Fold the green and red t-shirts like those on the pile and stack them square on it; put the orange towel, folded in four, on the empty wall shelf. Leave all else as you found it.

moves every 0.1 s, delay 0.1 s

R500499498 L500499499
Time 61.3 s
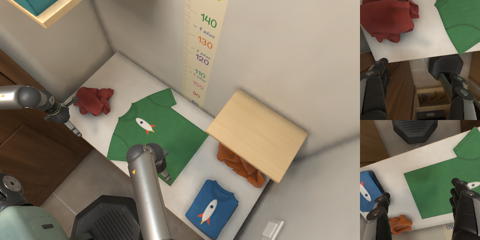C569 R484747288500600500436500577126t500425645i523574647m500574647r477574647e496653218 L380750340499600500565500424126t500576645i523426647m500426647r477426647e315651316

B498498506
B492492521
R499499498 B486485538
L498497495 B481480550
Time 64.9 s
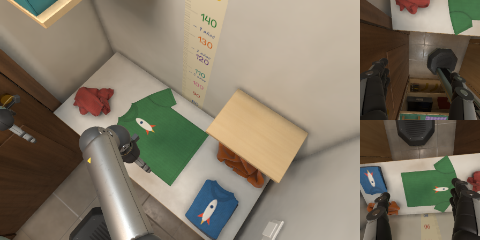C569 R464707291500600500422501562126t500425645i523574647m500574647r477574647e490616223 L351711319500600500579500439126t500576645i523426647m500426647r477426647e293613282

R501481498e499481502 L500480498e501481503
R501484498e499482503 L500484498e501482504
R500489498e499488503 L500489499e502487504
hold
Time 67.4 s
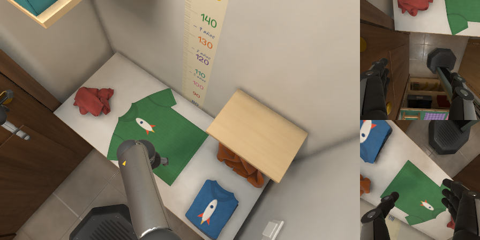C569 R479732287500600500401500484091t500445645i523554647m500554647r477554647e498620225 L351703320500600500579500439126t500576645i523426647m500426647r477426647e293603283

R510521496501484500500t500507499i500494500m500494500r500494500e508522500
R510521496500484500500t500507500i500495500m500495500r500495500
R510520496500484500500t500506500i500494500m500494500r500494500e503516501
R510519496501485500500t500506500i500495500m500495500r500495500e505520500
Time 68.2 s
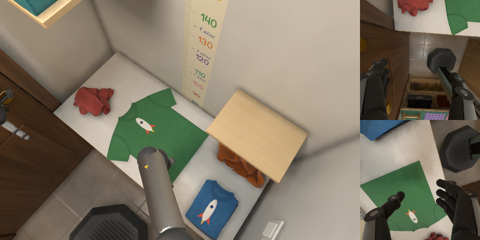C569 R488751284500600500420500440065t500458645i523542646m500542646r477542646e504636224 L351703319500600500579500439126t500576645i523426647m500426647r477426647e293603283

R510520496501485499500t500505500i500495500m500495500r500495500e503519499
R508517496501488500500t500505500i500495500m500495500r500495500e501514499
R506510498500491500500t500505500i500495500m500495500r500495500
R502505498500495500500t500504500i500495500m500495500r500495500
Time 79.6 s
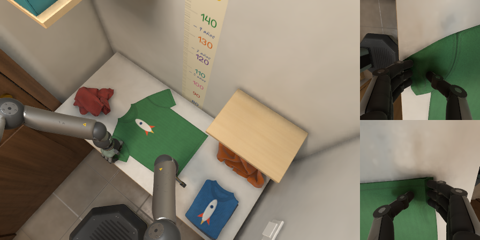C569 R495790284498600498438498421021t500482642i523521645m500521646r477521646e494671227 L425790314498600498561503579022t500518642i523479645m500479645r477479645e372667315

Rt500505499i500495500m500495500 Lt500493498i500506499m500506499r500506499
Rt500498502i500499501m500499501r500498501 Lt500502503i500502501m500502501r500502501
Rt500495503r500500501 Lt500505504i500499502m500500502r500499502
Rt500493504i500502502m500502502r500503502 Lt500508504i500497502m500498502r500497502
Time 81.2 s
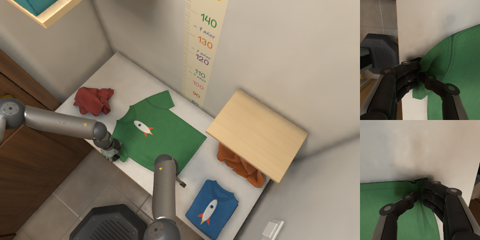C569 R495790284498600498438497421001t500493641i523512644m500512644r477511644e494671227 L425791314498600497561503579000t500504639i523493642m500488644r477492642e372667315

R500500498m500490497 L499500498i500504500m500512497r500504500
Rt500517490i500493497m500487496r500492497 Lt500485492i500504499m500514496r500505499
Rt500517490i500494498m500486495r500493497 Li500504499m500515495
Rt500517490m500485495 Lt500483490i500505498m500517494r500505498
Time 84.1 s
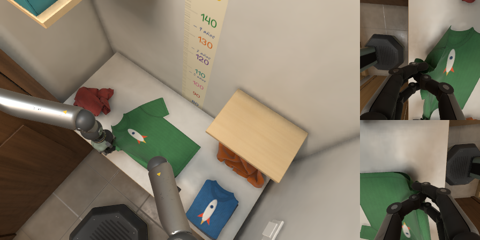C569 R489769278499600499439498421000t500504639i523493640m500515649r477495641e507655220 L425757314499600499561501579000t500496638i523506640m500484649r477505640e363646320

R497483495r500496498 L500474499i500501500
R497486495t500516489i500499499m500473488 L500478499501500500500
R498488496 L500483499
L500490499
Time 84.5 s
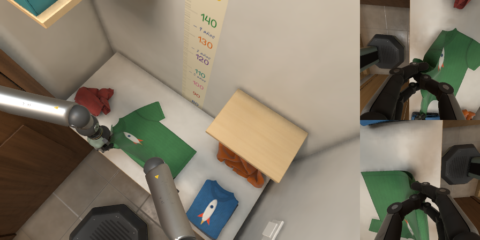C569 R488762276500600500438500421000t500505639i523492640m500516649r477494641e510650218 L426746315500600500561500579000t500496638i523507640m500484649r477506640e361639320

R500497499i500499500r500496498 L500496499r500502499
hold
hold
hold
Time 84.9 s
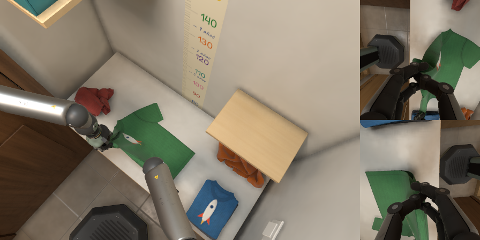C569 R487761276500600500438499421000t500505639i523491639m500516649r477494641e510649218 L426744315500600500561500579000t500496638i523508640m500484649r477506640e361638320

hold
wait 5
R499493498 L500492499
R498485497 L499483498
R497476495e503484498 L499475498
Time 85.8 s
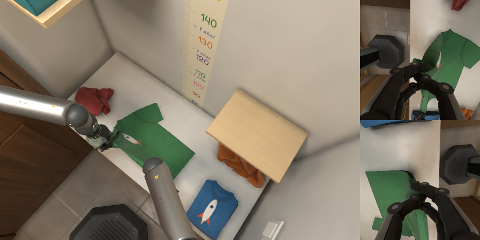C569 R487760276500600500439499421000t500505639i523491639m500516649r477494641e510649217 L426743315500600500561500579000t500496638i523508640m500484649r477506640e360638320

R497471493r500496498e504480496 L499469497
R497468494 L497467497
R496468493 L497467496e498477496
R495469493500500500500m500472488 L498468496e500471494
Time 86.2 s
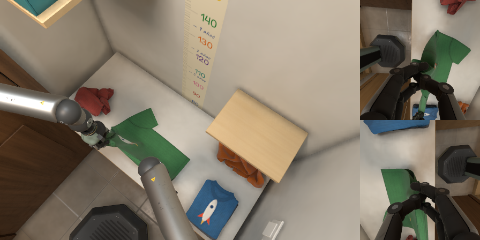C569 R486748274500600500438500421000t500505639i523491639m500516649r477494641e512641215 L425730314500600500561500579000t500496638i523508640m500484649r477506640e357631319

R495470492 L498468496
R494470492 L497468495e496480495
R494469491t500516488r500496498 L496468494e496475493
R494469491e500478494 L496468495e496475492
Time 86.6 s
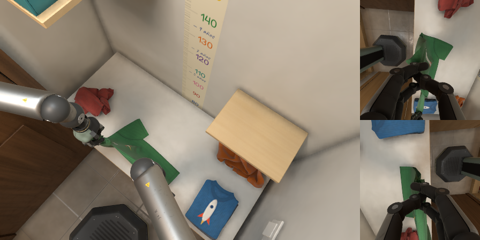C569 R484735271500600500439500421000t500505639i523491639m500515650r477494641e514633211 L424717313500600500561500579000t500496638i523508640m500484649r477507640e355620317

R494471491e497472495 L496470494e496476491
R494471491501500499500e497474493 L495470494e495475490
R493470490 L495470493501501500500r500501500e493479491
R492470488501500499500r500496498e498479491 L494470492502501499500e491484492
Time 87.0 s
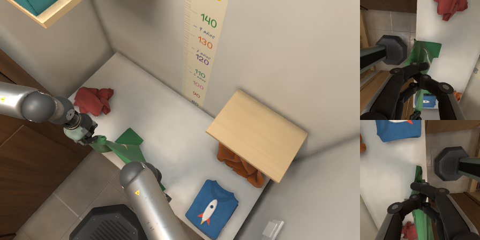C569 R481722268500600501438501421000t500505639i523491639m500515650r477493641e514622208 L423703311500600500561500579000t500496638i523508640m500484649r477507640e352608313

R492471488501500499500e495473490 L494471491502500499500e490481490
R491471487501500499500e495474490 L492470490502500499500t500485490e490477487
R491471487502500498500e497480489 L491471489502500499500e489481488
R490472487i500499500m500472488e498483489 L492472488m500527489e489483488
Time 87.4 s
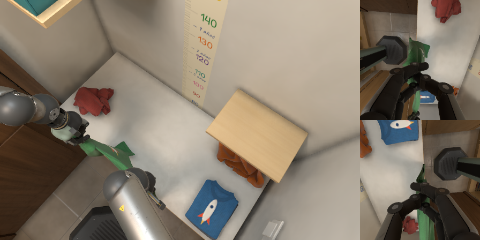C569 R478709263502600503438503421000t500506639i523491639m500516650r477491640e513611203 L420690307502600503561496579000t500495638i523508640m500484649r477507640e346600308

R490472486501500499500e495478488 L491472487501500499500i500501500e488479484
R490472485501500499500t500514490e491473486 L490472487502500499500r500501500e487481484
R489473485502500499500t500514491i500498500m500471488r500498500e492477486 L490473486502500499500e487487488
R490479487t500516491i500498500m500469487r500497500 L492479488e491492492
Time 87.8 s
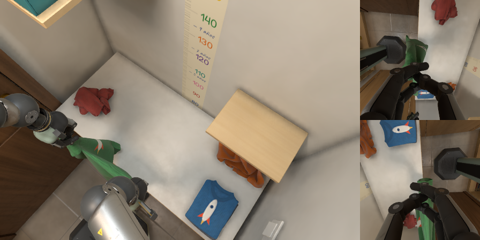C569 R473696258504600505438507422000t500507638i523490639m500515650r477490639e510601196 L416678302504600506561493579000t500495638i523508640m500483649r477507640e340591301

R495487492t500487506i500514507m500488496r500515507 L495486493
R499495497500500500500t500487506 L499495497500500500500t500485490
hold
R500500500
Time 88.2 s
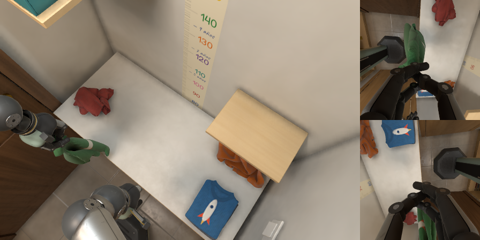C569 R471690254505600507439509422000t500502641i523498644m500512650r477498644e509597193 L414672299505600507561492579000t500495638i523508640m500483649r477508640e337589299

Rm500493497 Li500501500m500529489r500501500
Rt500497501 Lm500529488r500501499
Rt500499500 Lt500485489
Rt500502499m500494498r500499500 Lt500484489i500501500m500530488
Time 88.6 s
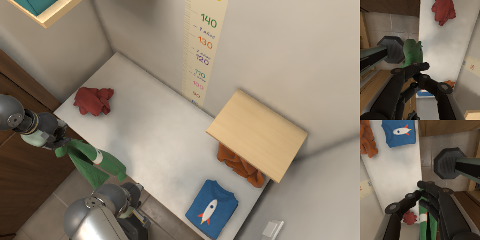C569 R471690255505600507439508422000t500494645i523503646m500509648r477504646e509597193 L414672299505600507561492579000t500495639i523509640m500483650r477509640e337589299

Ri500499500
hold
Rm500495498 Lr500501500
Rt500501499i500501500m500496498 Li500501499
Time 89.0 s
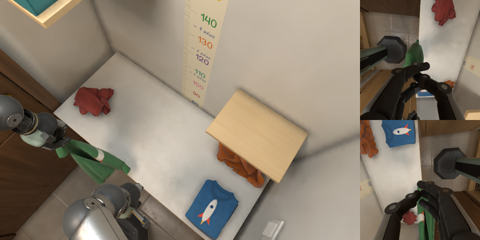C569 R471690255505600507439509422000t500494645i523503646m500508649r477503646e509597193 L414672299505600507561492579000t500495639i523510640m500483650r477509639e337589299

Ri500501500 Lt500483488
Lm500531487
Rt500502499i500499500m500495498 Li500501500
Lr500501500
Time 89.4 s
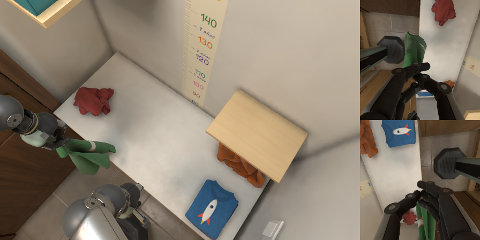C569 R471690255505600507439509422000t500494645i523504646m500508648r477503646e509597193 L414672299505600507561492579000t500494640i523510639m500483650r477510639e337589299

hold
Lt500483487i500501500m500532487
Lt500482487r500501500
hold
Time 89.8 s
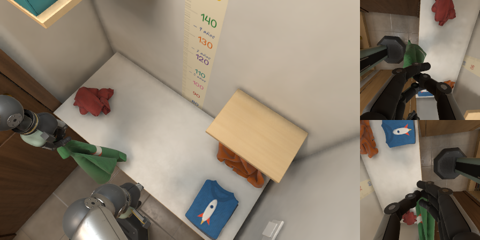C569 R471690255505600507439508422000t500494644i523503646m500508648r477503646e509597193 L414672299505600507561492579000t500494640i523511639m500483650r477511639e337589299

Li500501500r500501500
Lt500482487m500533486r500501500
Li500501500r500501500
Rm500496498 Lm500534486r500501500
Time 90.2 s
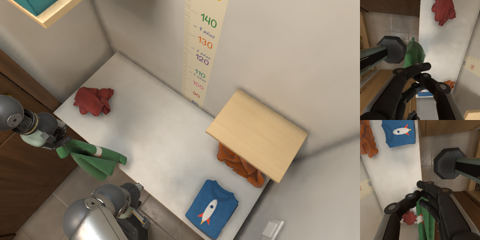C569 R471690255505600507439509422000t500494644i523502646m500508648r477503646e509597193 L414672299505600507561492579000t500494640i523512639m500482651r477512639e337589299

Rt500501499 Lt500482487i500501500
Lr500501500
hold
Rt500502499m500495498 Lt500482486m500535485
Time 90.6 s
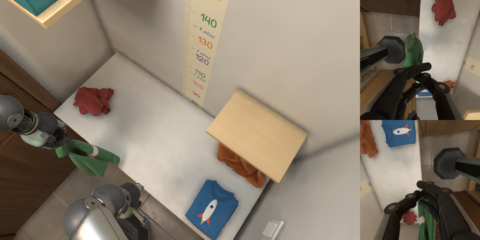C569 R471690255505600507439509422000t500494644i523502646m500508648r477503646e509597193 L414672299505600507561492579000t500493641i523513639m500482651r477513639e337589299

hold
hold
hold
hold
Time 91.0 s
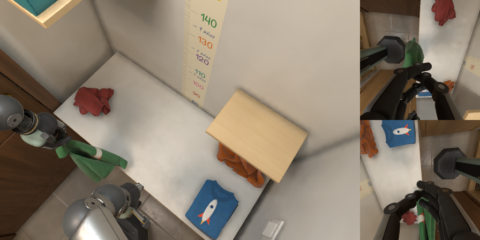C569 R471690255505600507439509422000t500494644i523502646m500508648r477503646e509597193 L414672299505600507561492579000t500494641i523513639m500481652r477513639e337589299

hold
hold
Rm500496498
hold
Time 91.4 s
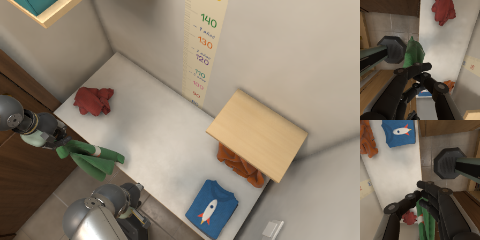C569 R471690255505600507439509422000t500494644i523502646m500508648r477503646e509597193 L414672299505600507561492579000t500493641i523513639m500481652r477513639e337589299

hold
hold
hold
hold
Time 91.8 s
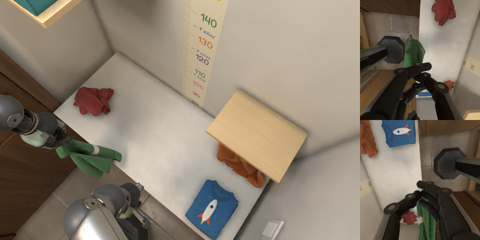C569 R471690255505600507439509422000t500494644i523502646m500508648r477503646e509597193 L414672299505600507561492579000t500493641i523513639m500481652r477513639e337589299

hold
hold
hold
hold
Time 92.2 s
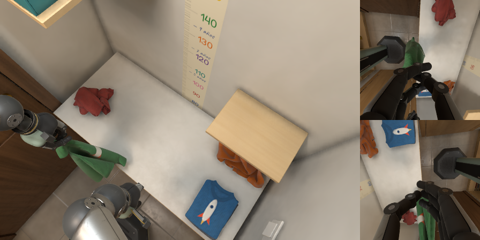C569 R471690255505600507439509422000t500494644i523502646m500508648r477503646e509597193 L414672299505600507561492579000t500494641i523513639m500481652r477513639e337589299

hold
hold
hold
hold
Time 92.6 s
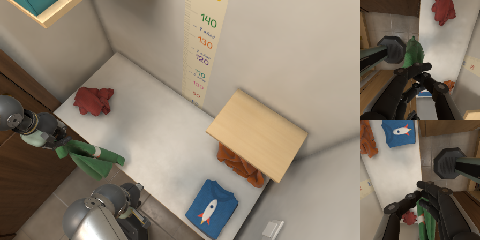C569 R471690255505600507439509422000t500494644i523502646m500508648r477503646e509597193 L414672299505600507561492579000t500493641i523513639m500481652r477513639e337589299

hold
hold
Rt500501499
hold
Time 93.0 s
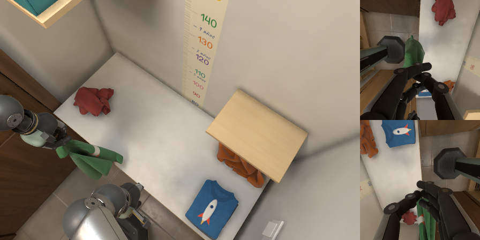C569 R471690255505600507439509422000t500494644i523502646m500508648r477503646e509597193 L414672299505600507561492579000t500494641i523513639m500481652r477513639e337589299

hold
hold
hold
hold
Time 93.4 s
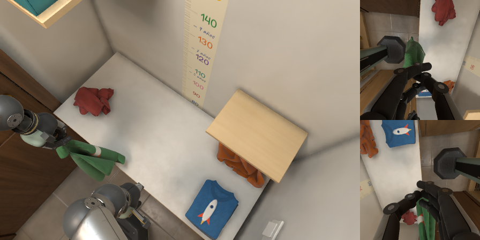C569 R471690255505600507439509422000t500494644i523502646m500508648r477503646e509597193 L414672299505600507561492579000t500493641i523513639m500481652r477513639e337589299

hold
hold
hold
hold
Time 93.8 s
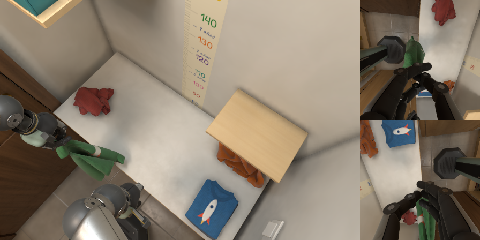C569 R471690255505600507439509422000t500494644i523502646m500508648r477503646e509597193 L414672299505600507561492579000t500493641i523513639m500481652r477513639e337589299

hold
Li500501500
hold
hold
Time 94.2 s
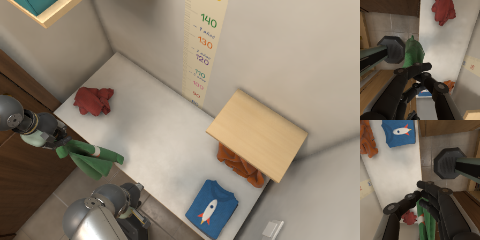C569 R471690255505600507439509422000t500494644i523502646m500508648r477503646e509597193 L414672299505600507561492579000t500494641i523513639m500482652r477513639e337589299

hold
hold
hold
hold
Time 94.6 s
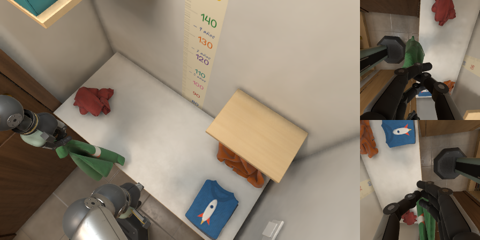C569 R471690255505600507439509422000t500494644i523502646m500508648r477503646e509597193 L414672299505600507561492579000t500493641i523514639m500481652r477513639e337589299

hold
hold
hold
hold
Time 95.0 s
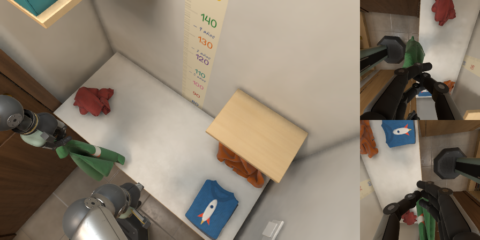C569 R471690255505600507439509422000t500494644i523502646m500508648r477503646e509597193 L414672299505600507561492579000t500493641i523514639m500481652r477513639e337589299

hold
hold
hold
R500500499
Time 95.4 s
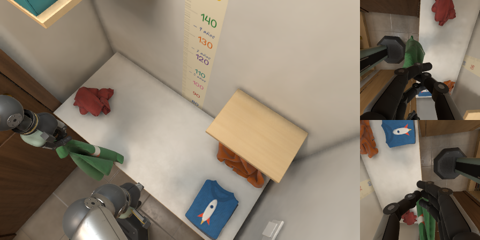C569 R471690255505600507439509422000t500494644i523502646m500508648r477503646e509597193 L414672299505600507561492579000t500494641i523514639m500482652r477513639e337589299

R499505500502500503500t500501500i500501500m500497499
R497511502505500506500t500498500i500502500m500499499r500502500
R497519503507499510500t500493501i500507500m500504499r500507500
R496524505509499513500t500495500i500504500m500501499r500504500
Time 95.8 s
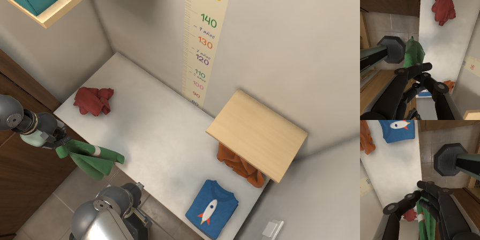C569 R470694256499599512438508422000t500493644i523504646m500508648r477504646e512600191 L414672299505600507561492579000t500493641i523514639m500481652r477513639e337589299

R496526505509499514500t500494501i500506501m500504500r500506501
R495527505510499515500i500504500m500502500
R495527506510500515500t500495500i500506500m500505500r500506500
R495527506510500514500t500498500i500503500m500502500r500503500e516536479
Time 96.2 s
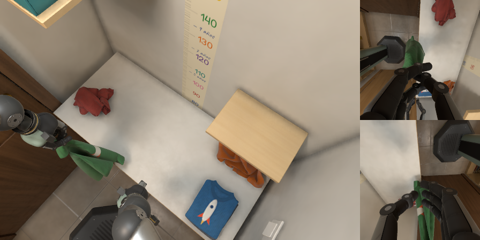C569 R467706259477594525438506422006t500487645i523510646m500511647r477510647e523615183 L414672299505600507561492579000t500494641i523514639m500481652r477513639e337589299

R495526506510499514500t500496500i500505500m500504500r500505500
R501500498500500500500t500493500i500507500m500506500r500507500
Rt500491501i500510500m500509500r500510500
Rt500489500i500512500m500511500r500511500
